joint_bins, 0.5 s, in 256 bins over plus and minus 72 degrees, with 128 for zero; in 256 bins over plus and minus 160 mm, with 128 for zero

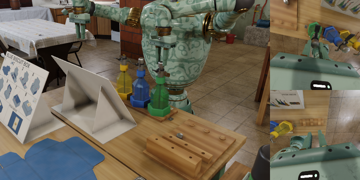R joints 139 81 -105 116 156 -136 87, 392 -407 308, 2 -1 -100, 0 -100 1, 22. L joints 133 29 -111 113 141 -91 90, 433 102 263, 1 -1 -100, -21 -98 0, 26. Torso joints 264. Base. Camera 1355 536 590, -77 -48 -42, -53 85 1

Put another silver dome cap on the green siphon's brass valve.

128 128 128 128 128 128 128 50 127 128 128 129 126 129 128 37 128 128 128 128
